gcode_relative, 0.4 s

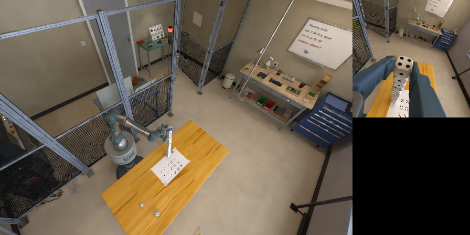R 438 393 701, 2 88 -47, 100 -2 1, 37. Base. Camera 959 -202 1926, -38 48 -79, 72 69 8

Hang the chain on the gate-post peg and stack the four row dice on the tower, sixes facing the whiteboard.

G91 G1 X0.4 Y0.3 Z-2.8 A0.0 B0.0 C0.0 S32.7
